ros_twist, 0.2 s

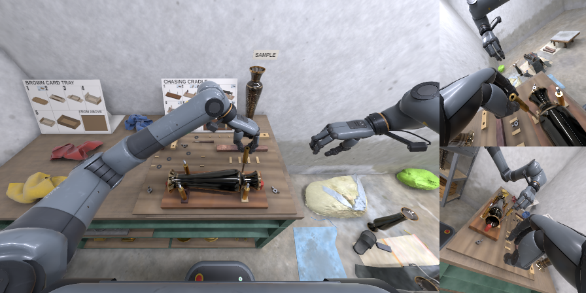R 462 -353 221, 5 23 -97, 17 96 24, 30, tips 17 24 123, 26 70 125, 6 70 125, -13 40 66. L 475 -93 218, -8 -8 -99, -1 100 -8, 3, tips 16 -35 123, 25 -61 125, 6 -49 123, -14 -43 57. Base. Head 0 47. Camera 130 0 601, 68 0 -73, 0 -100 0

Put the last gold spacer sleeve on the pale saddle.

right_twist: {linear: {x: 0.000, y: 0.000, z: 0.000}, angular: {x: 0.00, y: 0.00, z: 0.00}}
right_gripper: {position: 0.030}
right_thumb: {thumb_x: 0.000, thumb_y: 0.000, thumb_z: 0.000}
right_index: {index_x: 0.000, index_y: 0.000, index_z: 0.000}
right_middle: {middle_x: 0.000, middle_y: 0.000, middle_z: 0.000}
right_ring: {ring_x: 0.000, ring_y: 0.000, ring_z: 0.000}
left_twist: {linear: {x: 0.002, y: -0.001, z: -0.079}, angular: {x: 0.00, y: 0.00, z: 0.00}}
left_gripper: {position: 0.000}
left_thumb: {thumb_x: 0.000, thumb_y: 0.000, thumb_z: 0.000}
left_index: {index_x: 0.000, index_y: 0.000, index_z: 0.000}
left_middle: {middle_x: 0.000, middle_y: -0.005, middle_z: 0.005}
left_ring: {ring_x: 0.000, ring_y: 0.000, ring_z: 0.000}
cmd_vel: {linear: {x: 0.000, y: 0.000}, angular: {z: 0.00}}
head: {pan: 0.00, tilt: 0.00}
